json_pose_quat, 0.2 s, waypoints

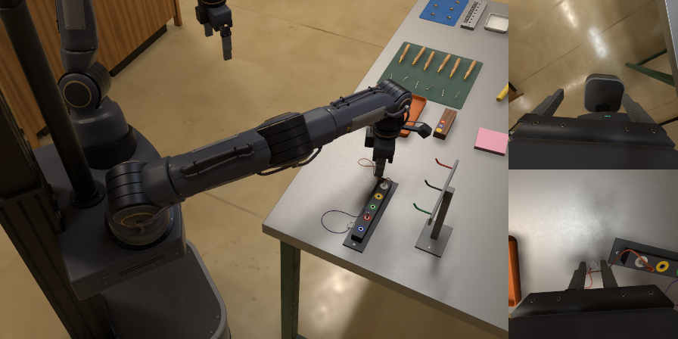R 654 -263 12, 0 0 -100, -62 -79 0, 26. L 414 160 209, 0 0 -100, 0 -100 0, 110. Camera -14 -994 1055, 27 62 -74, 90 -44 -4
{"right": {"position": [0.654, -0.263, 0.012], "rotation": [0.001, 0.946, -0.325, 0.002], "gripper": 0.026}, "left": {"position": [0.414, 0.160, 0.209], "rotation": [0.000, -1.000, 0.000, 0.001], "gripper": 0.110}}

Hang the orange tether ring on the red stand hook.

{"right": {"position": [0.654, -0.263, 0.010], "rotation": [0.000, 0.946, -0.325, 0.003], "gripper": 0.000}, "left": {"position": [0.415, 0.161, 0.209]}}
